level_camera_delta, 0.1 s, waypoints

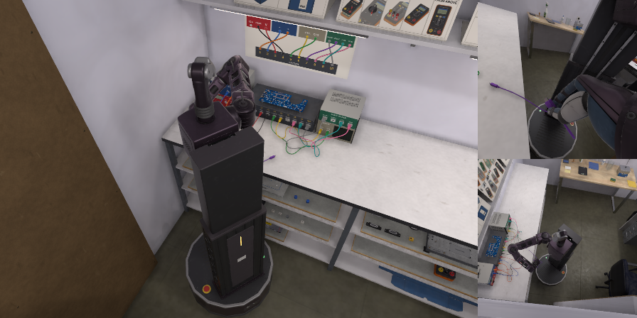R -117 1148 1100, 34 93 16, 42 0 -91, 3, tips 15 31 104, 15 48 106, 4 45 106, -10 38 102, -23 40 91. Base. Camera 2125, -2 76 65, 100 3 0

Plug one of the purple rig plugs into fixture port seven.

R530520530506497514497t501524489i501483492m500492496r500500500 B500500501
